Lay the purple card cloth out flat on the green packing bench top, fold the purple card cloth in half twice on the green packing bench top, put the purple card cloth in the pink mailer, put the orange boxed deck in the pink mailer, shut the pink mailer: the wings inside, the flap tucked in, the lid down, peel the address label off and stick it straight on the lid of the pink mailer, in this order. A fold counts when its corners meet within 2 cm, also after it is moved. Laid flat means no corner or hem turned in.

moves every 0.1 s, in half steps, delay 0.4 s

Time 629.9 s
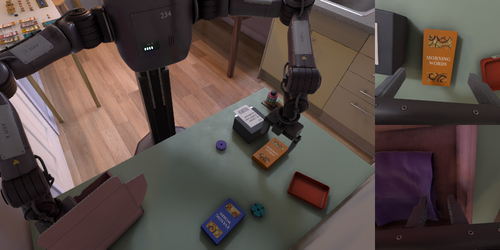C552 R400693298501600500433501426034e373588357 L578680368500600500562500422107e586585438

R572484587
R576484588
R563486576
R546490555
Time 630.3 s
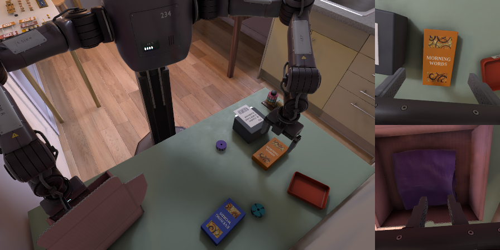C552 R408681306500600499433499426034e367583362 L578679368500600500562500422107e586585438

R526496534
hold
hold
R499498502
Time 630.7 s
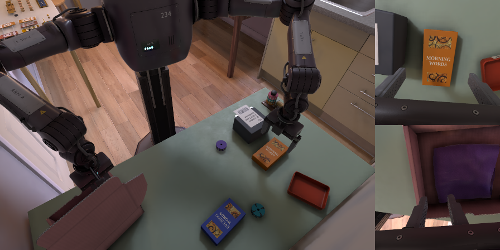C552 R424677326499600499433499426034e365583363 L578680368500600500562500422107e586585437

R499498502
R503502505 L499506504
R508512510 L501522504
R512530516 L501544502
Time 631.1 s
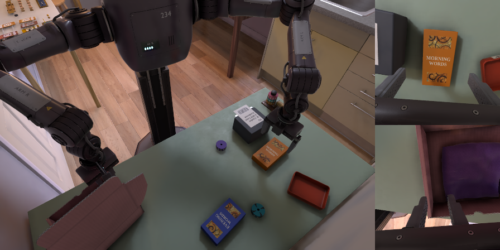C552 R427677329500600500433499426034e366583362 L578680368500600500562500422107e586585437

R516552519 L501568502
R514560516e523512481 L501576502
R508550510 L501570504
R503534505 L499552504
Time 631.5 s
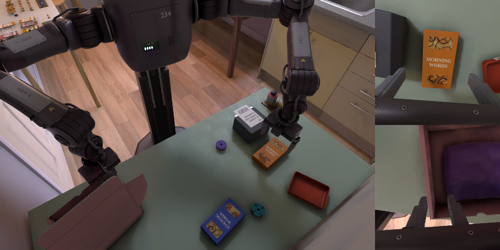C552 R427678329500600500433500426034e366584362 L578682368500600500562500422107e586586437

R498520506 L499530504
R497510503 L498512501
hold
hold
